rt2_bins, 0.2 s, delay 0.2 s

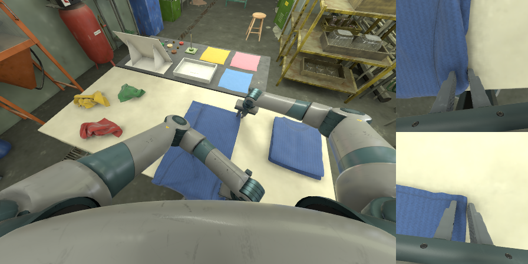R 707 -296 837, 32 -3 -95, -35 -93 -8, 24. L 200 -132 836, 6 15 -99, -34 -92 -16, 25. Base. Head 0 58. Camera 124 -3 1559, 53 0 -85, 0 -100 0

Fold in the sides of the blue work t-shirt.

0 129 129 128 129 128 128 223 128 129 129 128 128 128 221 128 128 128 128 128
